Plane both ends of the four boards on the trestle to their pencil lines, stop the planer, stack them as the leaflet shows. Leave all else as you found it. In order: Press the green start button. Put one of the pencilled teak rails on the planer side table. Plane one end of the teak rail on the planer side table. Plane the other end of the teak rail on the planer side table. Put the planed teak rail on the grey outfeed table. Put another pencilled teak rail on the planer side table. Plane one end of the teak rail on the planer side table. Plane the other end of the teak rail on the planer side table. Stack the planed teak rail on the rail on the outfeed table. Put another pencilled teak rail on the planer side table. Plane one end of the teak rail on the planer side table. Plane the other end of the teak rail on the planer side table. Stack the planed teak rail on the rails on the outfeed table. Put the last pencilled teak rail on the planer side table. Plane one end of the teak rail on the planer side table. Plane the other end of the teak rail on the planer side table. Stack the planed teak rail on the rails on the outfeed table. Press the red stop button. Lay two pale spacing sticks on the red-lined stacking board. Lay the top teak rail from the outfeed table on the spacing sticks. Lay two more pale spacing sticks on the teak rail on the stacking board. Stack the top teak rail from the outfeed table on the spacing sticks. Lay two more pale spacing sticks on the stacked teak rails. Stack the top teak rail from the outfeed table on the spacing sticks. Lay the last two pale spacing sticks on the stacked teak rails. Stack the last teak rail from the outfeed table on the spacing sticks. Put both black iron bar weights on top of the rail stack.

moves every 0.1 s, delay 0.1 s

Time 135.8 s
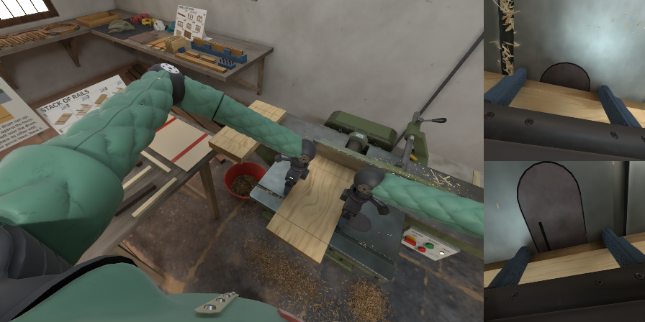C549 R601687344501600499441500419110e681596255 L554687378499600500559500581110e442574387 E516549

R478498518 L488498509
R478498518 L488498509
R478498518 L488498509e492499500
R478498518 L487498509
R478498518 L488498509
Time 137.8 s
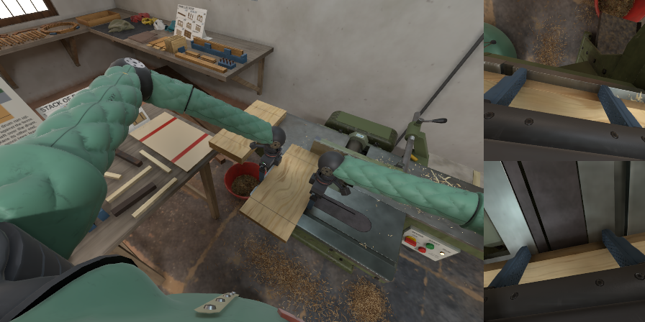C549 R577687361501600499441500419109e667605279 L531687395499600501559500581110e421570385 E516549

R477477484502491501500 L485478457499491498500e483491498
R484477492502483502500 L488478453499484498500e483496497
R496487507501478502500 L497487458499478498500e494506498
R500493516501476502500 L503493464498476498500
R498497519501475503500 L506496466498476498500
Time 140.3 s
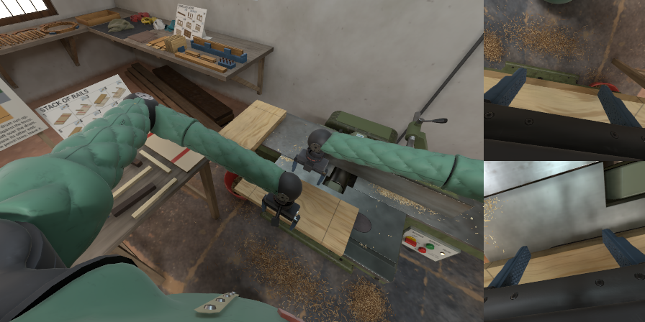C549 R572680384500600500578500438110e660591299 L533680335501600500422500562110e420591380 E516549

R525497465499538500500 L474496534500539500500e474468502
R520498461500539500500 L478498537500539500500e479471501
R515498458500540500500 L484498540500539500500e487471502
R508498458500538500500 L491497541500539500500
R501498457500539500500 L497498544501540501500
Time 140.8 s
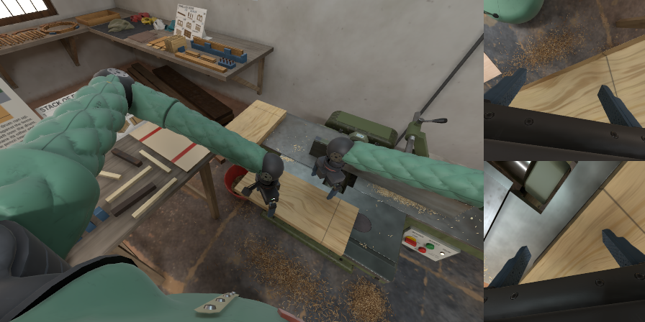C549 R583677368500600501528501404110e672591281 L522677350501600500471501596110e409574382 E516549

R495498457499539500500 L503498542501539501500
R489498459499539500500 L510497540500538500500
R482498459499539500500e501513487 L515498539500539500500e522488506
R476498463500539500500e497515493 L521498536500540500500e529490507
R472498467500539500500e493519498 L526497532500539500500e533495507
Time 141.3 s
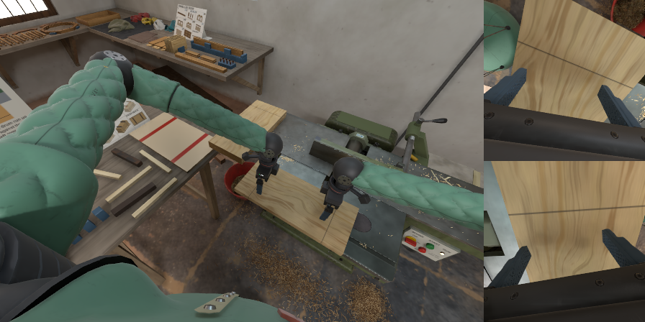C549 R580677343500600500449500414110e677597267 L525677376500600499550501586110e413564384 E516549

R466498471499539500500 L531497528501539499500e536498506
R463498476499539500500 L535497522501539499500e539502505
R460498481500539500500 L538498516501539500500e542504504
R458498487500538500500 L539498511500539500500e545504503
R456498494500539500500 L541497505500539500500
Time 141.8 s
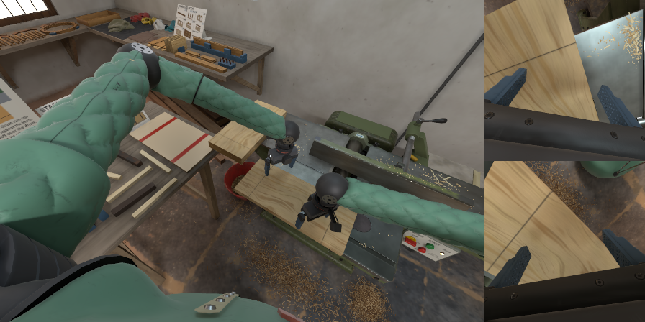C549 R562676329500600500404500471110e670610268 L543676390499600500596501529110e432561387 E516549

R456498499500539500500 L542497499501539499500
R457498506500539500500 L540498491501538499500e540509498
R459498510500537500500 L537498487500537499500e541507497
R468498512500529500500 L529497487500530500500
R479498510500521500500 L519498489501521500500
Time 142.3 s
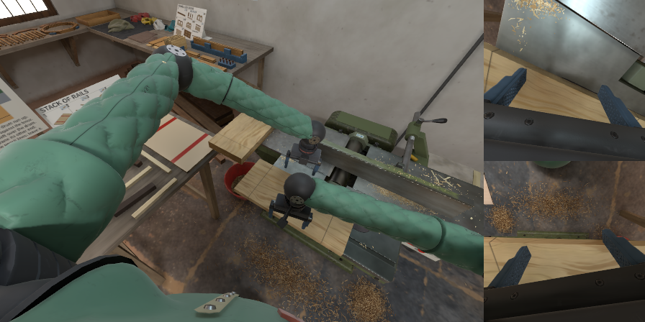C549 R539676331500600500409500542110e652629279 L565676388499600500591500458110e453562386 E516549

R489498505500511500500 L509497493501510499500
L502498497500503499500
hold
hold
L499498499
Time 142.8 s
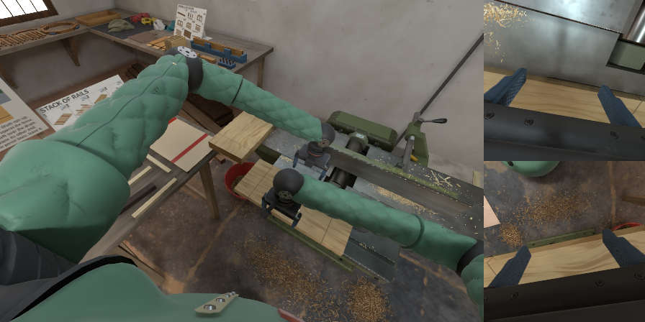C549 R533676334500600500419500559110e646634281 L571676385500600500581500441110e458563386 E516549

hold
hold
L498497499
hold
hold
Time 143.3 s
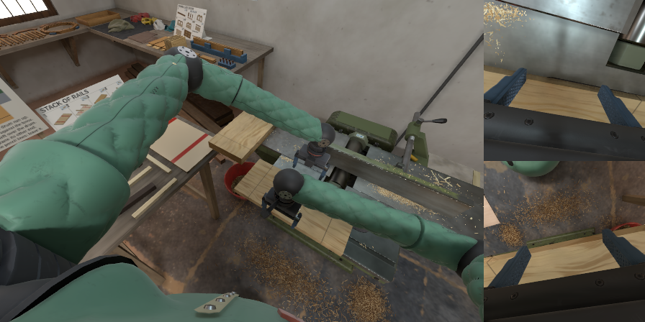C549 R533676334500600500419500559110e646634281 L571676385500600500581500441110e458563386 E516549

hold
hold
hold
hold
hold
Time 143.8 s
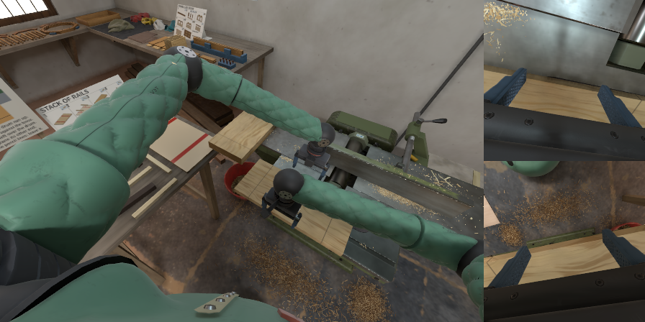C549 R533676334500600500419500559110e646634281 L571676385500600500581500441110e458563386 E516549

R502507496 L502507497
R506517494 L504517495500499500500
R506524497 L502525494e513522496
R505526502500499500500 L498527493e509519497
R505517507e502501499 L494517492e503514498
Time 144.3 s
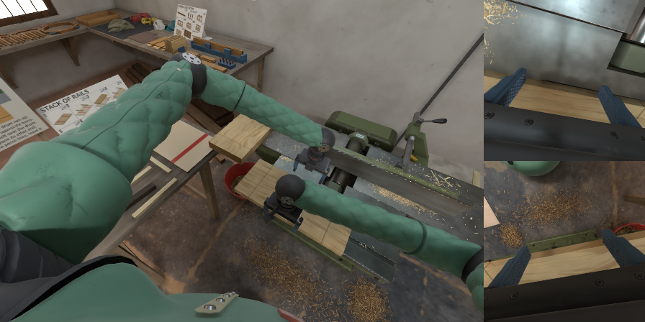C549 R535683332500600499419500559110e647636277 L572683384499600500581500442110e461568385 E516549

R505506509e503496502 L491506489
R504498509 L492497491
R504497506 L494497491
R507489505502499499500 L495489490499499501500
R513480502502497499500 L496480489499497501500
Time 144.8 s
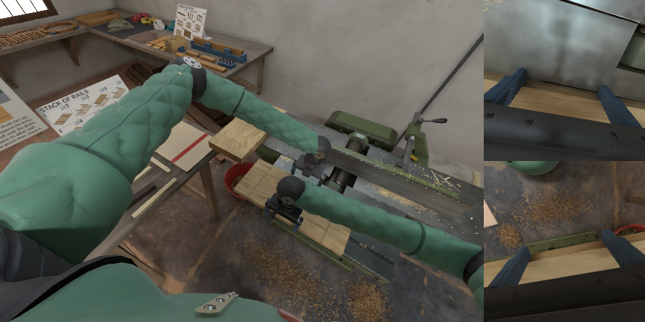C549 R537687334499600498418500558110e648635277 L570687381501600501582500442110e460569385 E516549

R529481492502488499500 L500483486498489501500
R546489482502480499500 L503492482498480501500e507503499
R556494478503476499500e547461464 L506497478498476501500e511507498
R558494479503476499500e545457460 L507496475497476501500e510509498
R556493483503476499500e540457460 L506496473497476500500e509510497
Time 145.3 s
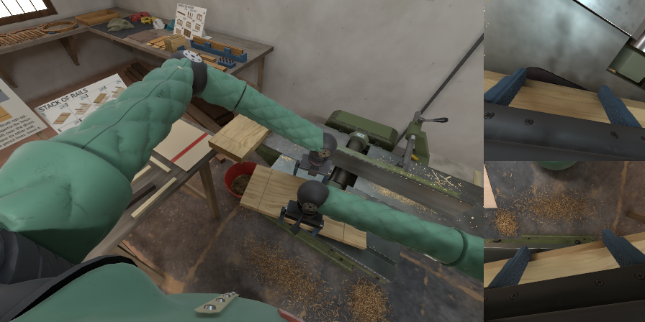C549 R553682324499600497406500533110e663623265 L573681378500600503594501467110e461566385 E516549

R555494485503476499500 L505498470497476499500e510512497
R555493487503476500500 L506497468497476499500e511511497
R553493490503477500500 L507496466497477499500
R552494491503477500500 L509496463497477499500
R551493494504477500500 L511495461497477498500
